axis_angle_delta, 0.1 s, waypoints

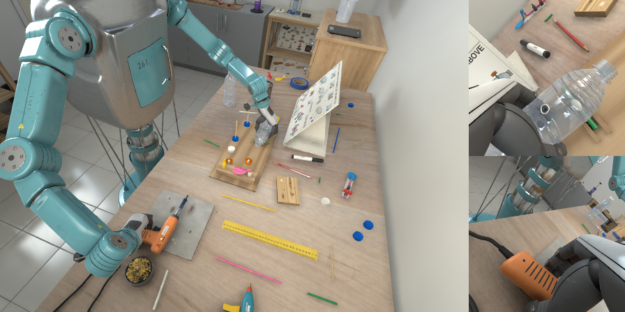R 337 -450 773, -3 9 -100, -24 97 10, 39, tips 15 20 124, 21 73 125, 4 74 125. L 550 164 784, -21 0 -98, -98 0 21, 33, tips 16 -23 123, 21 -70 124, 4 -72 124. Base. Camera 666 -668 1471, -19 67 -72, 94 34 7

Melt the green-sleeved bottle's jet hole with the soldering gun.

right position: 0.0 0.0 0.0; rotation: -0.28 -0.19 -0.94 0.6; gripper: 2.5; thumb: 0.2 2.9 -0.8; index: -0.1 -1.9 -0.5; middle: 0.0 -1.0 -0.3
left position: -0.1 0.0 0.0; rotation: -0.64 0.26 -0.72 0.7; gripper: 1.7; thumb: 0.2 -2.3 -0.7; index: -0.1 1.8 -0.5; middle: 0.0 0.9 -0.2
base: 0.0 0.0 0.0
